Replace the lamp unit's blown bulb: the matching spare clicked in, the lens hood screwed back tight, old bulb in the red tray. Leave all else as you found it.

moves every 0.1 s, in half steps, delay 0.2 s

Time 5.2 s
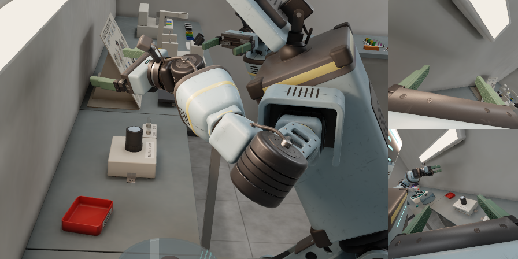C522 R524597655437513424424510564110e584662705 L457584541416513553546464581110e537593444

hold
B500500506
B500500521
B500500539
B500500551
B500500554
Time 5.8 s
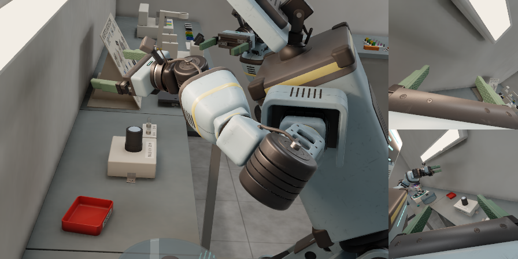C522 R521598651440513421421510561110e581662704 L459584535414513550543464583110e540593443

B500500549
B500500535
B500500516
hold
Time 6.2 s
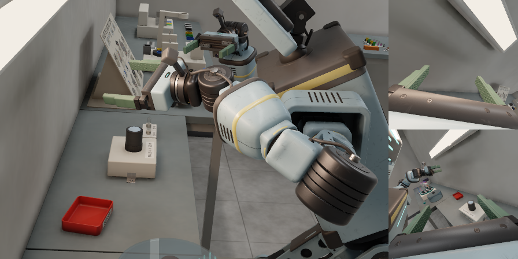C522 R510597638453513413413510548110e561662700 L467584514408512536530464589110e562593435

hold
R494504498501502496460 B500500501
R489508495504506493500
R477514492506510487500
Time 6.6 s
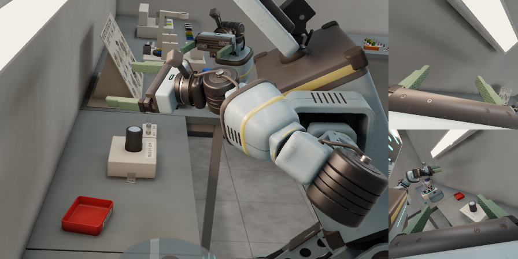C522 R509598637454513412412510547110e558662699 L468584512407512535528464589110e566593434

R466520486507516481500
R459526482511520476500
R456530479511522474500
R456530477512522472500
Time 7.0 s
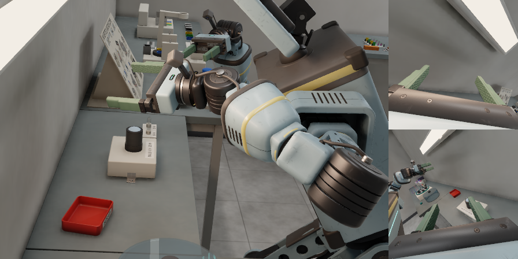C522 R503601634449523417419518555070e557658702 L468584512407513534528464589110e566593434

R459530474512522472500e460446516
R464532471512524472500e449450502
R467532468512524472500
R472530467514522473500
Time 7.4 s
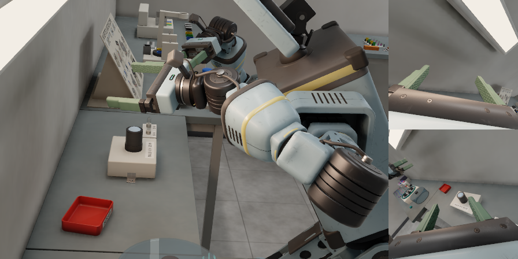C522 R494608629443542429434528570070e552647708 L468584512407513534528464589110e566593434

R472530467512522472500
R473530470512522472500
R473530470512522470500
R475528470512522470500
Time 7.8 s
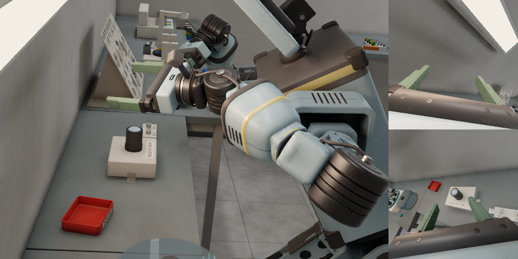C522 R488615621443560444454533582070e538638704 L468584512407513534528464589110e566593434

R475528470512522472500e443466457
R475528472514522473500e454452471
R476530473514522473500e460442472
R476528473512522472500e464442473
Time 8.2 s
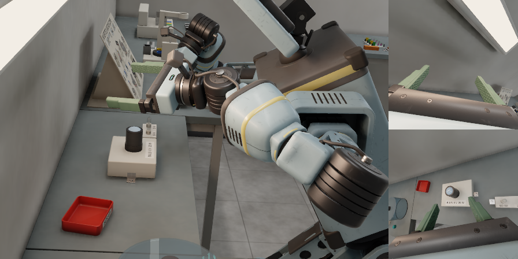C522 R482622615450577460475532592070e524631694 L468584512407513534528464589110e566593434

R479528471512522472500e466442472
R478528473512522472500e467444462
R478526473512522472500e470446460
R478528473512522472500e471446455
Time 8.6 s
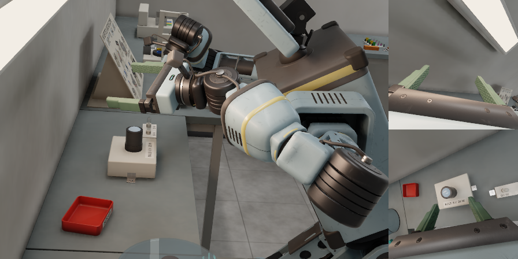C522 R477628608463590476498525597070e515619687 L468584512407513534528464589110e566593434

R478526473512522472500e475446456
R478524473512522472500e475452447
R478524473512522472500e478466446
R480522474509520475500e479472442
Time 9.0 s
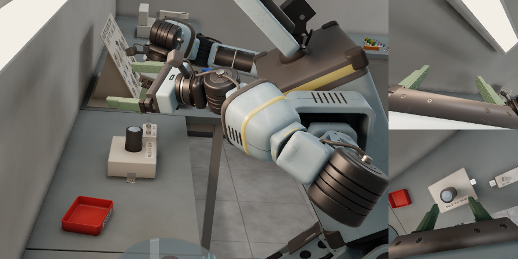C522 R472634603480598490519514597070e509607678 L468584512407513534528464589110e566593434

R485520479508516479500e483484450
R490512485506512485500e489490464
R494508492505508491500e494490478
R497502497e498492491
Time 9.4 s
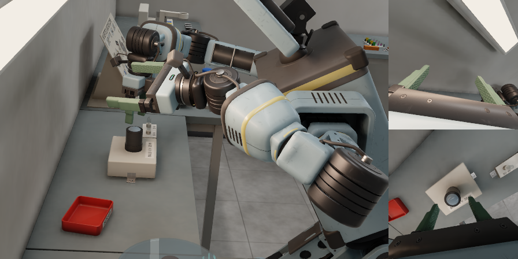C522 R468639597498600499534502594070e505601666 L468584512407513534528464589110e566593434

hold
hold
hold
hold
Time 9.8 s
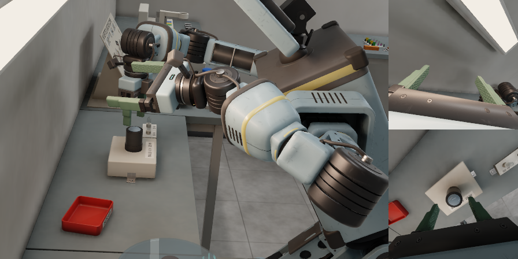C522 R468639597500600500536500593070e504599663 L468584512407512534528464589110e566593434

R500504500
R500512500
R500522500
R502530501
R502540501
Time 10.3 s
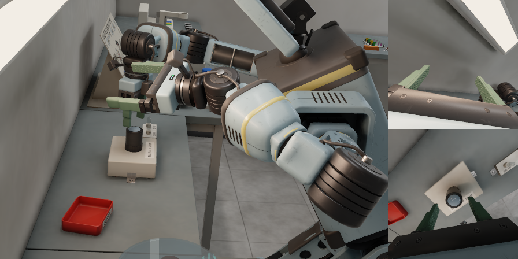C522 R468640597500600500536500593070e504600663 L468584512407513534528464589110e566593434

R502546501
R502542501
R502534501
R500524500
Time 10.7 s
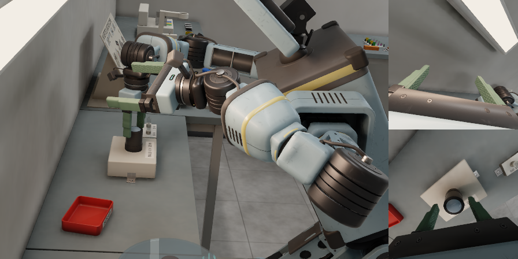C522 R468649597500600500536500593070e504604664 L468584512407513534528464589110e566593434

R500516500
hold
hold
R500498500500500500460
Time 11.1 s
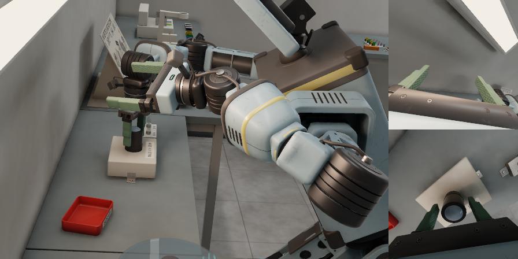C522 R468654597500600500536500593070e504607665 L468584512407512534528464589110e566593434

R500500500500500500460
R500500500500500500465
hold
hold
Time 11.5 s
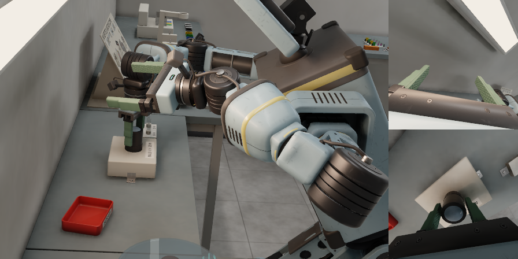C522 R468655597500600500536500593049e504608665 L468584512407512534528464589110e566593434

hold
R501500498500498500500
R501500498500486500500
R501500498500476500500
R501500498500480500500
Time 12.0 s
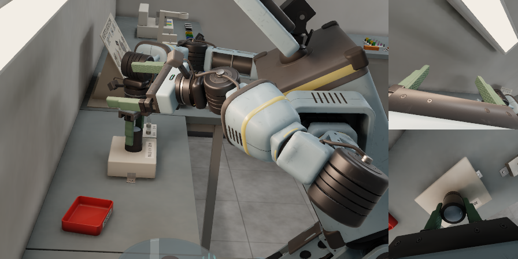C522 R468655597500600500535500594046e504608665 L468584512407513534528464589110e566593434

hold
hold
R501500498500454500500
R501500498500410500500
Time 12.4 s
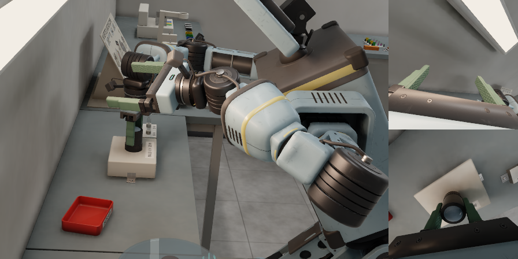C522 R468655597500600500525500597046e504608665 L468584512407513534528464589110e566593434

R501498498500394500500
R501498498500394500500
R501498498500394500500
R501498498500394500500
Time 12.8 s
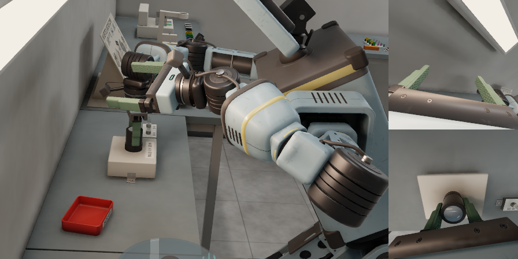C522 R468655597500600500464500593046e504608665 L468584512407513534528464589110e566593434

R500498500500394500500
R500498500500394500500
R500498500500396500500e499490498
R500496500500396500500
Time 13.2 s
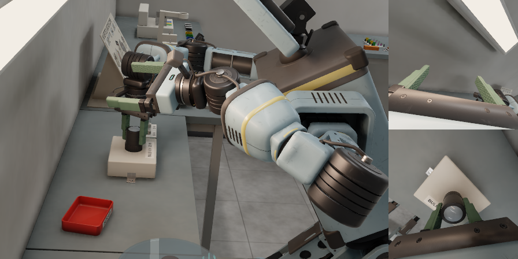C522 R468655597500600500408500539046e504608665 L468584512407513534528464589110e566593434

R498496499500396500500
R498496499502396501500
R498496499502396501500
R498496499502396501500
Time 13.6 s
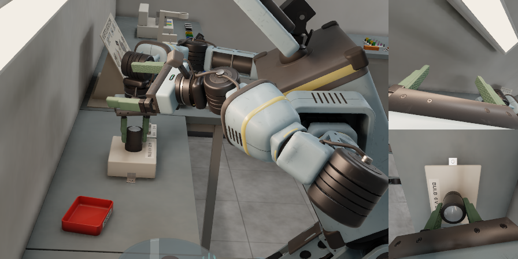C522 R468654597500600499407500462046e504607665 L468584512407513534528464589110e566593434

R498496499502396501500
R498496499502396501500
R498494499502394501500
R498494499502394501500
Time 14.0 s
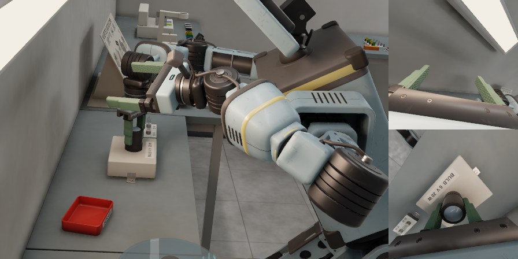C522 R468654597500600500461500408046e504607665 L468584512407513534528464589110e566593434

R498494499500396500500
R498494499500396500500
R498494499499396502500
R499494498499402502500
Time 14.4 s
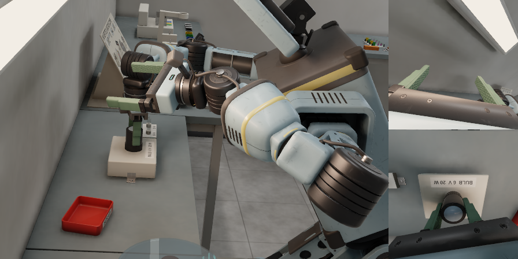C522 R468654597500600500539500408046e504608665 L468584512407513534528464589110e566593434

R499494498500438500500
hold
hold
R499494498499500502500
